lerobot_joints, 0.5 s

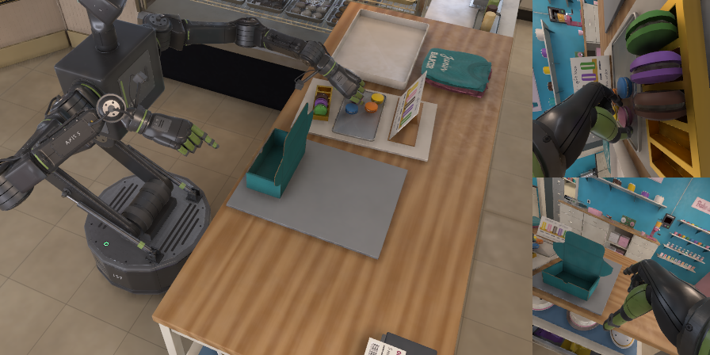R joints 130 78 -94 131 81 -63 64, 425 -225 230, 33 34 -88, 94 0 35, 72, tips 15 -12 123, 15 106 124, 6 43 74, -10 40 66, -21 39 60. L joints 73 44 -62 72 43 -55 -20, 703 363 31, 40 55 -73, -81 59 0, 28, tips 15 -17 125, 15 -77 125, 6 -43 74, -10 -40 66, -22 -39 59. Torso joints 239. Base. Camera 923 -988 1114, -25 62 -75, 92 38 1
{"right_j1.pos": 129.7, "right_j2.pos": 78.4, "right_j3.pos": -93.8, "right_j4.pos": 131.0, "right_j5.pos": 81.4, "right_j6.pos": -62.8, "right_j7.pos": 64.0, "right_grip.pos": 75, "right_thumb_x.pos": 15.1, "right_thumb_y.pos": -12.3, "right_thumb_z.pos": 123.0, "right_index_x.pos": 15.4, "right_index_y.pos": 105.5, "right_index_z.pos": 123.8, "right_middle_x.pos": 6.0, "right_middle_y.pos": 43.4, "right_middle_z.pos": 74.3, "right_ring_x.pos": -9.8, "right_ring_y.pos": 39.9, "right_ring_z.pos": 66.3, "right_little_x.pos": -21.5, "right_little_y.pos": 39.0, "right_little_z.pos": 59.8, "left_j1.pos": 72.8, "left_j2.pos": 43.5, "left_j3.pos": -61.9, "left_j4.pos": 72.1, "left_j5.pos": 43.0, "left_j6.pos": -54.8, "left_j7.pos": -20.1, "left_grip.pos": 30, "left_thumb_x.pos": 14.7, "left_thumb_y.pos": -16.8, "left_thumb_z.pos": 124.6, "left_index_x.pos": 15.1, "left_index_y.pos": -77.3, "left_index_z.pos": 125.3, "left_middle_x.pos": 6.4, "left_middle_y.pos": -43.3, "left_middle_z.pos": 73.8, "left_ring_x.pos": -9.6, "left_ring_y.pos": -40.3, "left_ring_z.pos": 65.9, "left_little_x.pos": -21.6, "left_little_y.pos": -39.1, "left_little_z.pos": 59.4, "t1.pos": 238.8, "forward.pos": 0.0, "left.pos": 0.0, "turn_left.pos": 0.0}

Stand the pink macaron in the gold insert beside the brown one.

{"right_j1.pos": 129.7, "right_j2.pos": 78.4, "right_j3.pos": -93.8, "right_j4.pos": 131.1, "right_j5.pos": 81.4, "right_j6.pos": -62.8, "right_j7.pos": 64.0, "right_grip.pos": 74, "right_thumb_x.pos": 14.9, "right_thumb_y.pos": -12.0, "right_thumb_z.pos": 123.1, "right_index_x.pos": 15.6, "right_index_y.pos": 105.6, "right_index_z.pos": 124.2, "right_middle_x.pos": 6.0, "right_middle_y.pos": 43.4, "right_middle_z.pos": 74.2, "right_ring_x.pos": -9.8, "right_ring_y.pos": 40.0, "right_ring_z.pos": 66.1, "right_little_x.pos": -21.3, "right_little_y.pos": 39.0, "right_little_z.pos": 59.8, "left_j1.pos": 72.8, "left_j2.pos": 43.5, "left_j3.pos": -61.9, "left_j4.pos": 72.1, "left_j5.pos": 43.1, "left_j6.pos": -54.8, "left_j7.pos": -20.1, "left_grip.pos": 9, "left_thumb_x.pos": 15.7, "left_thumb_y.pos": -25.6, "left_thumb_z.pos": 123.8, "left_index_x.pos": 16.0, "left_index_y.pos": -68.5, "left_index_z.pos": 124.4, "left_middle_x.pos": 6.5, "left_middle_y.pos": -43.3, "left_middle_z.pos": 70.8, "left_ring_x.pos": -9.6, "left_ring_y.pos": -40.3, "left_ring_z.pos": 62.9, "left_little_x.pos": -20.4, "left_little_y.pos": -39.1, "left_little_z.pos": 56.0, "t1.pos": 238.8, "forward.pos": -0.1, "left.pos": -0.2, "turn_left.pos": 0.0}
